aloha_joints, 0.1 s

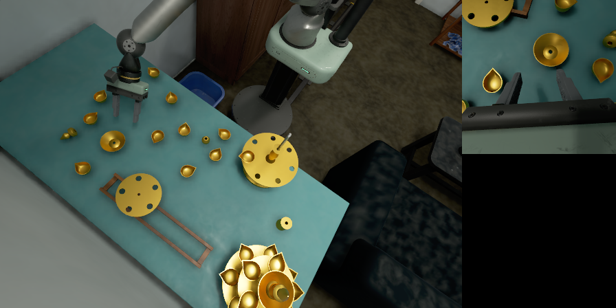R joints 33 61 11 63 31 36 108, 766 -256 86, 57 21 -80, 35 -94 1, 55. Torso joints 482. Camera 968 186 808, -39 -12 -91, -58 80 15
[0.568, 1.062, 0.200, 1.091, 0.541, 0.621, 1.886, 0.50, 0.482]

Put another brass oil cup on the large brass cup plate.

[0.628, 1.129, 0.235, 1.030, 0.627, 0.495, 1.881, 0.50, 0.482]
